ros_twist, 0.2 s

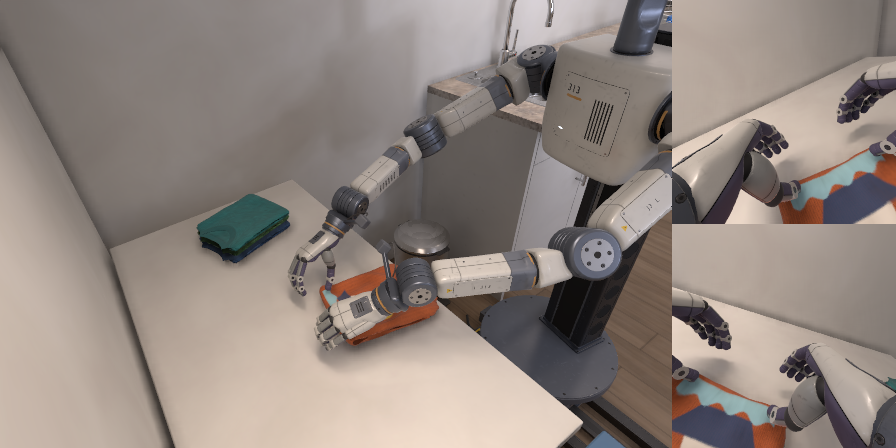R 807 -72 843, 21 37 -90, 97 0 23, 51, tips 15 14 124, 21 79 125, 4 80 125, -12 80 122, -28 82 110. L 808 59 840, 20 -37 -91, -98 1 -22, 50, tips 15 -15 124, 21 -80 125, 4 -80 125, -13 -80 121, -28 -82 109. Base. Camera 995 636 1567, -27 -76 -59, -92 39 -8

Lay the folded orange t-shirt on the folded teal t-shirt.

right_twist: {linear: {x: 0.038, y: 0.002, z: 0.025}, angular: {x: -0.01, y: -0.29, z: 0.00}}
right_gripper: {position: 0.058}
right_thumb: {thumb_x: 0.000, thumb_y: -0.012, thumb_z: 0.000}
right_index: {index_x: 0.000, index_y: 0.014, index_z: 0.000}
right_middle: {middle_x: 0.000, middle_y: 0.013, middle_z: 0.000}
right_ring: {ring_x: 0.000, ring_y: 0.014, ring_z: 0.000}
right_little: {little_x: 0.000, little_y: 0.007, little_z: 0.000}
left_twist: {linear: {x: 0.040, y: -0.003, z: 0.028}, angular: {x: -0.02, y: -0.30, z: 0.00}}
left_gripper: {position: 0.057}
left_thumb: {thumb_x: 0.000, thumb_y: 0.013, thumb_z: 0.000}
left_index: {index_x: 0.000, index_y: -0.013, index_z: 0.000}
left_middle: {middle_x: 0.000, middle_y: -0.014, middle_z: 0.000}
left_ring: {ring_x: 0.000, ring_y: -0.014, ring_z: 0.000}
left_little: {little_x: 0.000, little_y: -0.012, little_z: 0.000}
cmd_vel: {linear: {x: 0.000, y: 0.000}, angular: {z: 0.00}}
